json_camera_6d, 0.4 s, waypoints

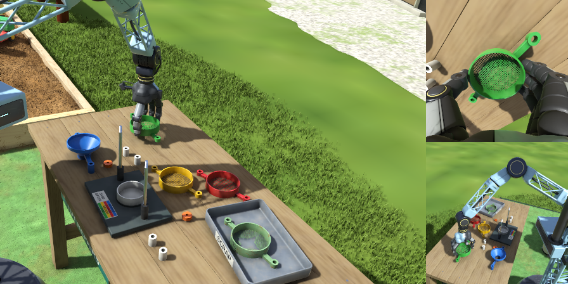R -267 -75 1671, -11 85 52, 26 -48 84, 108, tips 0 -67 176, 30 58 178, 0 64 178, -30 58 178. Base. Camera 1652, 12 -85 -52
{"arm": {"position": [-0.267, -0.075, 1.671], "rotation": [-0.959, -0.229, 0.168, 0.262, -0.479, 0.838], "gripper": 0.108, "thumb": [0.000, -0.067, 0.176], "index": [0.030, 0.058, 0.178], "middle": [0.000, 0.064, 0.178], "ring": [-0.030, 0.058, 0.178]}, "base": [0.000, 0.000, 0.000]}

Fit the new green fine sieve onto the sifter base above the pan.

{"arm": {"position": [-0.214, -0.072, 1.538], "rotation": [-0.950, -0.247, 0.191, 0.290, -0.469, 0.834], "gripper": 0.094, "thumb": [0.000, -0.045, 0.176], "index": [0.030, 0.049, 0.178], "middle": [0.000, 0.049, 0.178], "ring": [-0.030, 0.047, 0.177]}, "base": [0.000, 0.000, 0.000]}
